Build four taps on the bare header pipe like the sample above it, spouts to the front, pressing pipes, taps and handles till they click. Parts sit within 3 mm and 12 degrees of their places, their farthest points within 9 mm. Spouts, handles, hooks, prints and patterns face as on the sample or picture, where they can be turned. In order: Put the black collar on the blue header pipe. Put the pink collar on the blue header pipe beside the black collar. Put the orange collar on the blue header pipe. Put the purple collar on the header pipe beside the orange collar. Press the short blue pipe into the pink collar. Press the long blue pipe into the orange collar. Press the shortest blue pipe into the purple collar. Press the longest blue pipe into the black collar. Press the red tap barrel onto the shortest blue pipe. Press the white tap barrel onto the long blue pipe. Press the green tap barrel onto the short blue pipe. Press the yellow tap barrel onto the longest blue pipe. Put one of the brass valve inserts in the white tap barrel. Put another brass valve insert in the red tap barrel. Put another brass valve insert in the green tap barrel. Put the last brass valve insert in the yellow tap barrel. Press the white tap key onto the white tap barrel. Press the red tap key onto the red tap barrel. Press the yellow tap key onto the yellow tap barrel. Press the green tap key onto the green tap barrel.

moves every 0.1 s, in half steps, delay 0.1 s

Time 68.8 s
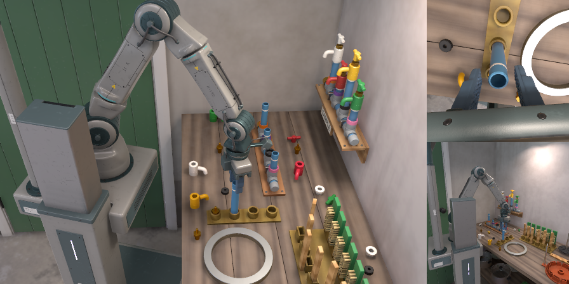C540 R516752493500600500531500405041e465626516

hold
R498500500500500500460
hold
R500500500
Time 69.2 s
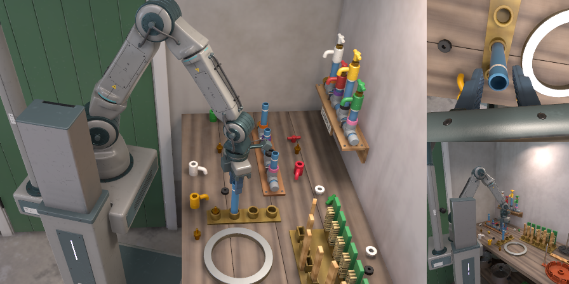C540 R516752493500600500531500405022e465626516

hold
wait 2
R500486500
R500470502
R502452504
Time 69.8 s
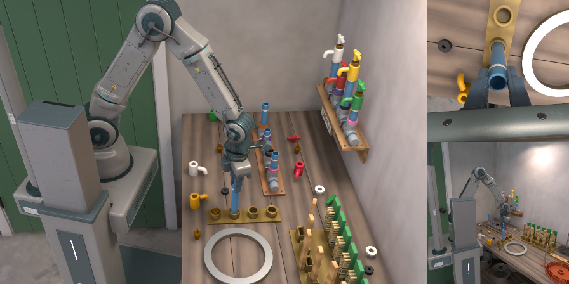C540 R516750493500600500531500405022e463624516

R507444512
R524446535
R537454560
R544468580500498500500
